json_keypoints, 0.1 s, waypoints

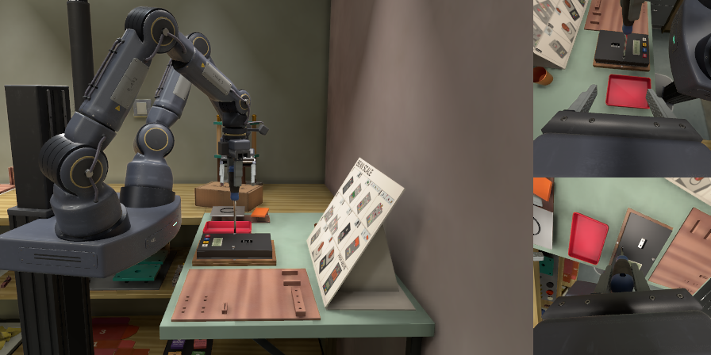R 327 149 197, -1 -1 -100, 60 -80 0, 33. L 295 315 159, 14 -69 -71, -98 -20 0, 89. Base. Camera 616 -1023 443, -16 97 -19, 99 17 1
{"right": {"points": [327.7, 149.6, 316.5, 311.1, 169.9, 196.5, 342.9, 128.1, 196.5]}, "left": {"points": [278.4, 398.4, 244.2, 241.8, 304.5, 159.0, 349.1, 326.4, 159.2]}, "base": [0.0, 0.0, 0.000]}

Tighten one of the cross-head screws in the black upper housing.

{"right": {"points": [327.7, 148.8, 313.8, 328.1, 158.1, 193.8, 327.0, 138.2, 193.9]}, "left": {"points": [278.0, 397.7, 244.2, 242.3, 303.9, 158.7, 349.4, 326.5, 159.2]}, "base": [-0.1, -0.1, 0.000]}
